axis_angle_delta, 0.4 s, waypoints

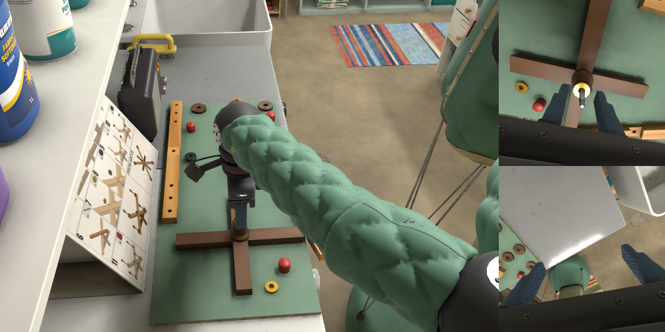R 733 -332 270, 0 0 -100, 0 -100 0, 110. L 562 405 92, 0 0 -100, 31 -95 0, 38. Camera 399 1017 769, 17 -73 -66, -97 -24 1

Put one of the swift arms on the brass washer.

right position: -0.1 -0.1 0.0; rotation: 0.59 -0.81 -0.08 0.1
left position: -0.4 -1.4 5.3; rotation: -0.47 0.39 -0.79 0.4
